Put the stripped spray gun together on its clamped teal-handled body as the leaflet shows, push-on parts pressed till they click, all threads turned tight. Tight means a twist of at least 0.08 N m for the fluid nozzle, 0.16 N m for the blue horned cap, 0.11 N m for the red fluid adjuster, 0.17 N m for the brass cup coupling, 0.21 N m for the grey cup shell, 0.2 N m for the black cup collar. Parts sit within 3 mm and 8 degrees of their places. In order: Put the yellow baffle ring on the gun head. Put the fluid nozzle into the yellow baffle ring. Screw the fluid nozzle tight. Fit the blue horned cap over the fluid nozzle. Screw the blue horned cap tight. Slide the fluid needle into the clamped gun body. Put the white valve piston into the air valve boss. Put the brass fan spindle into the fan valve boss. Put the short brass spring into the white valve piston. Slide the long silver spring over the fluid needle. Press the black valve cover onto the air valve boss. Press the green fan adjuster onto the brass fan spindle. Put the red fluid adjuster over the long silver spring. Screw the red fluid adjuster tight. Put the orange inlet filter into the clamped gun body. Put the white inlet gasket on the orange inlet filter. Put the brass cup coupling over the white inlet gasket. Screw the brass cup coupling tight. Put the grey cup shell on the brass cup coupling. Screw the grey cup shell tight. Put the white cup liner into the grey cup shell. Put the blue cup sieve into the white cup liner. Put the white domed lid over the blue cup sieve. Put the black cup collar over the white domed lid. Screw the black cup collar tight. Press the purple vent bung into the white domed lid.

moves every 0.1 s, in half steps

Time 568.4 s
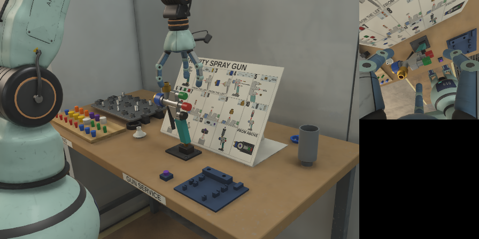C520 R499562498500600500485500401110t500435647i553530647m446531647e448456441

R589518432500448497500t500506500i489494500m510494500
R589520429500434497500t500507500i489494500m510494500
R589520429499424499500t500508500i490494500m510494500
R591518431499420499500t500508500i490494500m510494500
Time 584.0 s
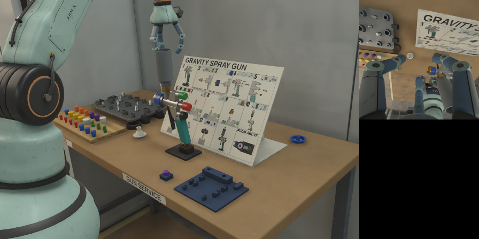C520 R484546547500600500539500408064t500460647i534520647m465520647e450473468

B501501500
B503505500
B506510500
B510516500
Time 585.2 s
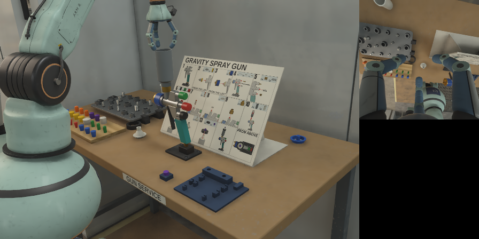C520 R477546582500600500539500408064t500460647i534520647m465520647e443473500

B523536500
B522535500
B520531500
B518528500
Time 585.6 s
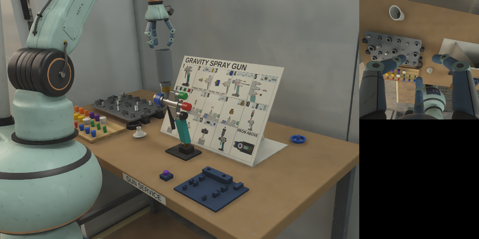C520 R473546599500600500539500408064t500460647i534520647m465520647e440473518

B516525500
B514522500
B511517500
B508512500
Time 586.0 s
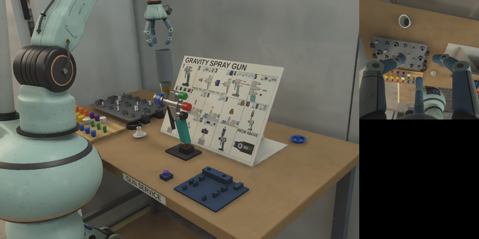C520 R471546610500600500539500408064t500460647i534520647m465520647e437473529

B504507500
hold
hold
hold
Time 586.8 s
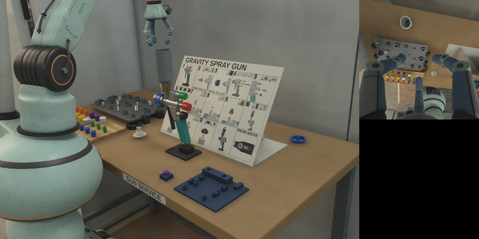C520 R471546610500600500539500408064t500460647i534520647m465520647e437473531

R501518511
R500540527500498500500
R499566547500486500500
R497588561500470500500
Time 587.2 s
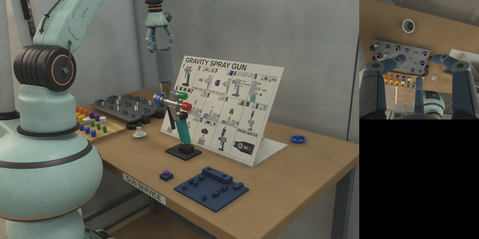C520 R471556618500600500545500411064t500460647i534520647m465520647e438479537

R496602568500446500500
R497604570503426500500
R500602567503426500500
R502596561503442500500
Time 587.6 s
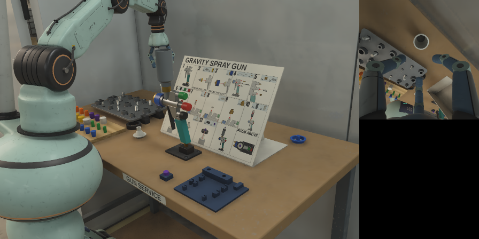C520 R470579632500600499582500443064t500460647i534520647m465520647e440499551

R504582544503466500500
R504564525501484499500
R501542511
R499524504
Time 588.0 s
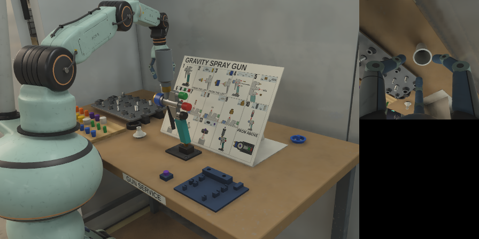C520 R471591637500600500588500453064t500460647i534520647m465520647e441514557

R500510500
R501506499
hold
hold
hold
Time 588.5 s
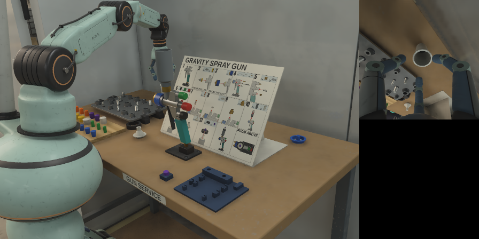C520 R471592637500600500588500453064t500460647i534520647m465520647e441514557

hold
hold
R509520505
R516538512501500501500
R513544509
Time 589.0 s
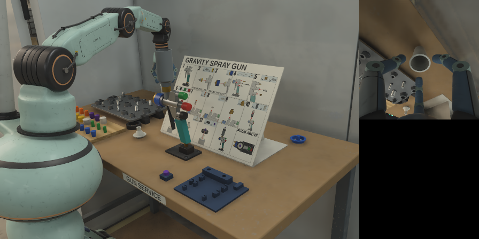C520 R473597639500600500588500453064t500460647i534520647m465520647e442520558

R504536504t500506500i495497500m506497500
R500520500t500512500i489494500m511494500
Rt500512500i489494500m511494500
Rt500503499i496498499m504498499
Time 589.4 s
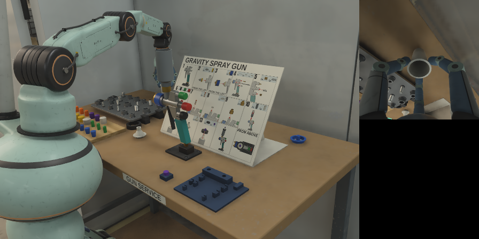C520 R473601639500600501588500453043t500471647i525515647m474515647e442523559

Rt500506498i492495497m508495497
Rt500508497i490494496m511494496
R500498500
R500486497m509495497
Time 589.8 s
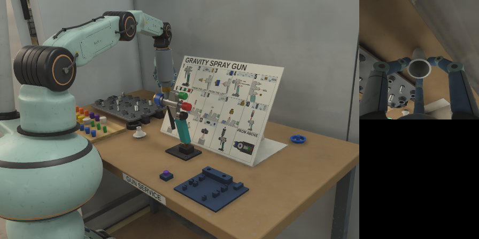C520 R473601639500600500588500453040t500472646i524514646m476514646e442523559

R501470490
R503452463
R504440435500502500500
R505430413500504500500
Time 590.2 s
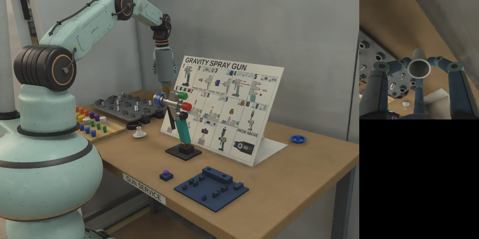C520 R474590629500600501588500452040t500472646i524514646m476514646e443505553

R504430405499504501500
R507424402497504500500
R507426405497504500500
R506424409499504501500
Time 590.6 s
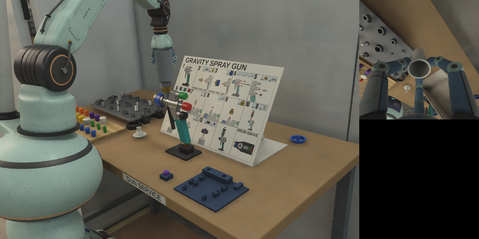C520 R475573608500600501586501450040t500472646i524514646m476514646e441480536

R507420407499504501500
R507420407497504500500
R509418409497504500500
R509418409496504502500
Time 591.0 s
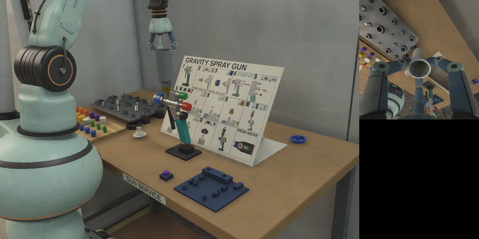C520 R477556588500600502585501447039t500472646i524514646m476514646e437464518

R507420410496504502500
R509418409499504501500
R509422409499504501500i491497497
R508424406497504500500
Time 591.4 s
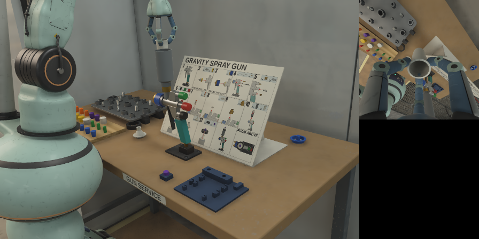C520 R479539567500600501583501445039t500473646i524514646m476514646e430454501

R508426406
R508428403497502500500
R509434399497504500500
R510438394499506501500
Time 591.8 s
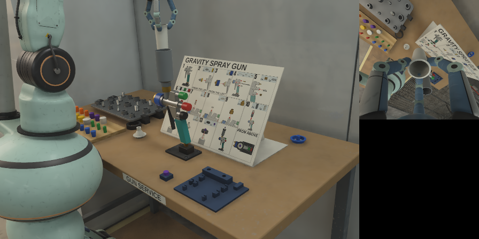C520 R481524545500600501582501442039t500473646i524514646m476514646e420448486

R510444392
R510452389497504500500
R510460386497504500500
R509472390497504500500
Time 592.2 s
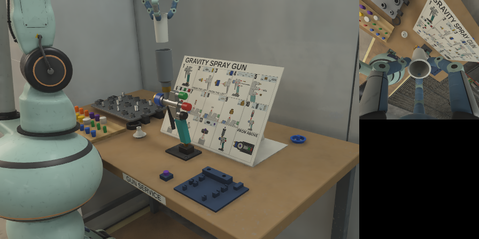C520 R483514521500600502580501440039t500473646i524514646m476514646e409446478

R508484400
R507498429
R505508459
R505510483
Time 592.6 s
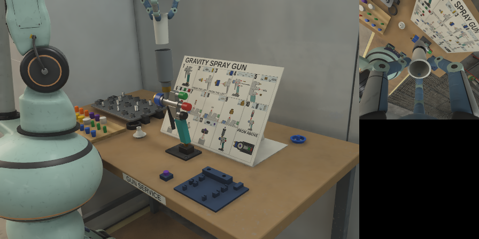C520 R484514507500600501579501439039t500473646i524514646m476514646e403447478

R502512494
R501510499
hold
R501502501
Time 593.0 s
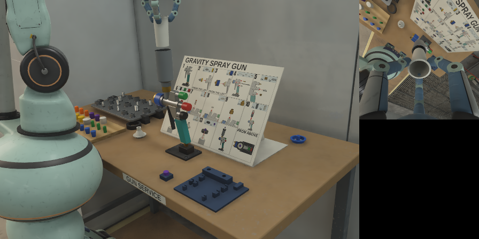C520 R484516507500600500579500439039t500473646i524514646m476514646e403447478

hold
hold
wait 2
R499508501499500499500
R500518503
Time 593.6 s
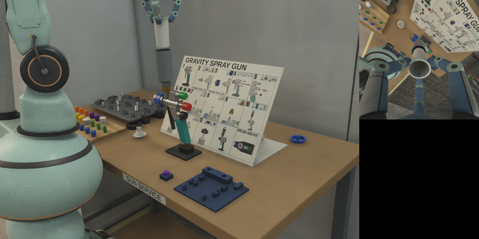C520 R484517507500600500579500439039t500473646i524514646m476514646e403447478

R499530501
R499542501
R500554500
R503562500
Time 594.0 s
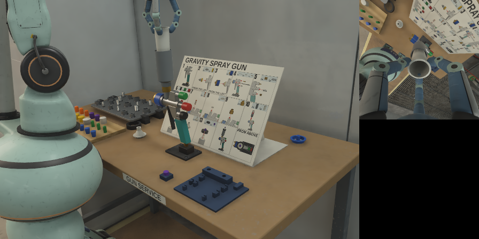C520 R484526507500600499579500439039t500473646i524514646m476514646e404446478

R500560500
R500550500t500505499i493497498m507497498
R500528500t500502499i498499499m503499499
R500512500t500499500i501501500m499500500
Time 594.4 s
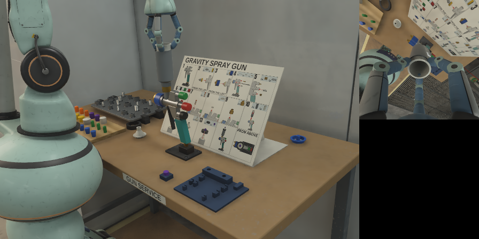C520 R484536507500600499579500439040t500473646i524514646m475515646e407447479

R500506500t500497500i503501500m497501500
R500508500t500499500i501500500m499500500
R500510500t500497500i502501500m498501500
R500510500t500495501i503502500m497502500
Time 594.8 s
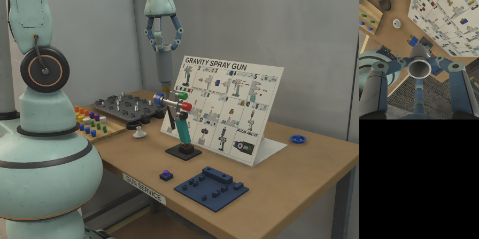C520 R484537507500600500580500439044t500471645i526515646m473515646e407446479

R501512499t500494501m496502500
R501510499t500495501
hold
R500500500m501500500
Rt500502500m501500500
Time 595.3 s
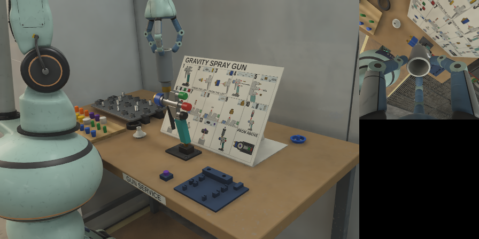C520 R484539507500600500579500439053t500465646i529517646m470517646e408447479

Rt500501500i501500500
Rt500498500i504502500m497501500
R500500500501502499500t500496500
R500500500500504500500
Rt500499500
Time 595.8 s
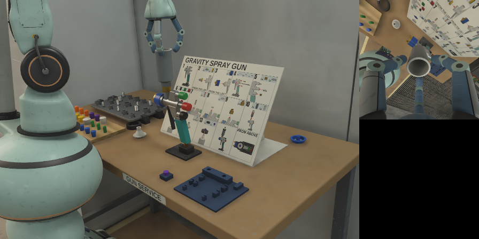C520 R484539507500600500579500438059t500462646i532519646m468518646e407447479

Rm499501500
hold
hold
R500482500t500511500i490494500m510494500
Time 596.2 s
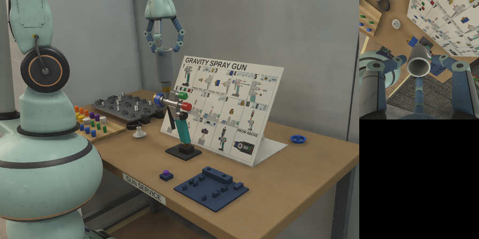C520 R484538507500600500578500438059t500463646i533519646m467519646e408447479

R503464503
R520462510t500512500i490494500m510494500
R544470523t500511500i490494500m510494500
R575480542500500500500t500503499i496498499m504498499
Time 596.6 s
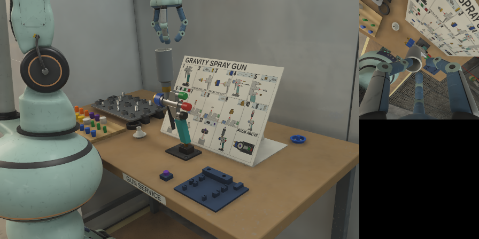C520 R491531511500600500578499438029t500478646i520512647m480511647e411447480

R599490558t500503500i497498500m503498500
R607502566t500502499i498498499m502499499
R607514566t500506499i494496498m506496498
R607528566501490499500t500500501i499500500m501500500
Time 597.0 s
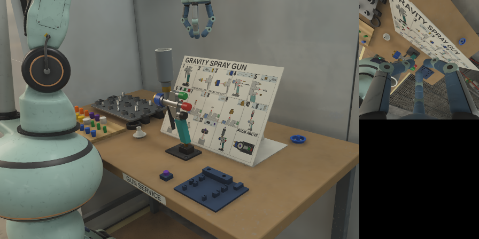C520 R514532525500600499579500439021t500482645i516509645m484509645e433452490

R607540563501480499500t500502500i496498499m504498499
R602556553501472499500t500499501i501501501m499501501
R599572545501468499500t500504499i496498499m504498499
R588586533503466497500t500501500i500500501m500500501
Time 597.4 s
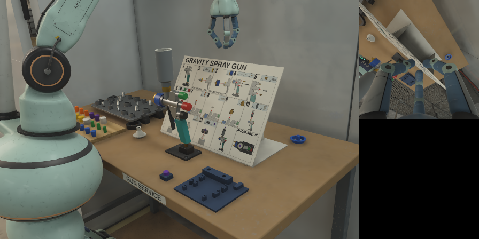C520 R536545537499600499590500457018t500483646i514508645m486509645e456465500

R579598525503466497500t500499500i501501501m499501501
R570606514500466497500t500498501
R563616505500468497500m498501501
R552618495501470499500
